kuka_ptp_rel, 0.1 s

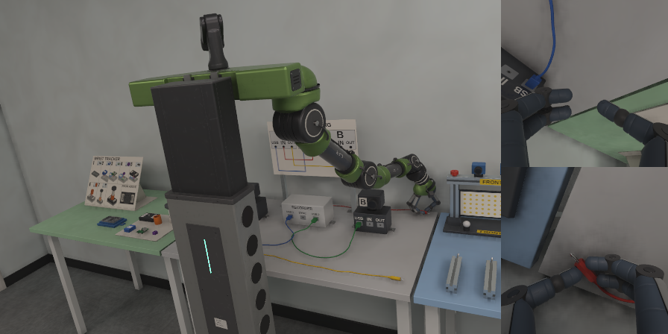R joints 17 42 43 -27 -57 -131, 703 -451 756, -2 4 -100, -55 83 5, 9, tips 0 -11 127, 12 9 131, -12 21 129. L joints 14 -13 130 -45 -113 -71, 369 387 845, 30 21 -93, -70 71 -7, 29, tips 0 24 130, 12 -22 131, -12 -22 130. Torso joints 568. Base. Camera -1035 -763 1576, 80 53 -29, 51 -85 -15

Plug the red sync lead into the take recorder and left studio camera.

R: PTP_REL {A1 0.22, A2 -0.42, A3 3.13, A4 0.75, A5 -2.35, A6 -1.57}
R: GRIP(0.0)
